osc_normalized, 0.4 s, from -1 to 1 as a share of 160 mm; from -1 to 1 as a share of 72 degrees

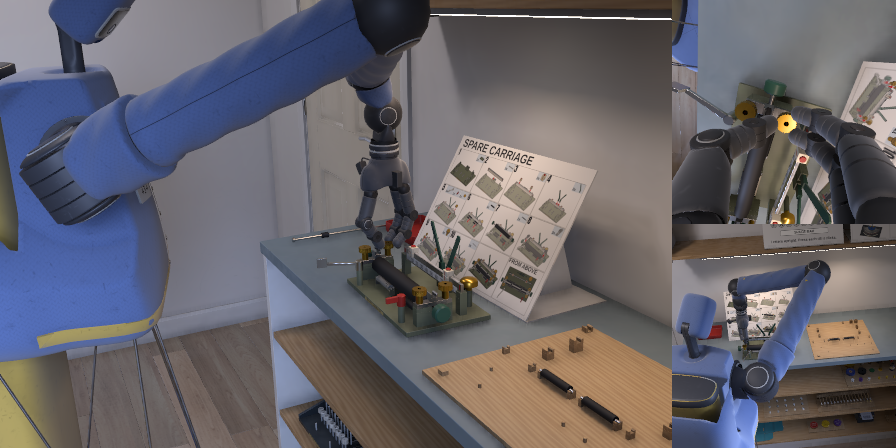R 632 -8 94, 0 1 -100, 91 42 0, 14, tips 0 -19 176, 15 18 178, -15 17 177. Base. Camera 323 -1454 597, 13 94 -30, 99 -15 -5

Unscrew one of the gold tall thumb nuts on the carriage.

[0.009, -0.012, -0.002, 0.001, -0.006, 0.553, 1.00, 0.000, -0.004, -0.001, 0.000, 0.004, -0.001, 0.000, 0.005, 0.006, 0.000, 0.000, 0.000]
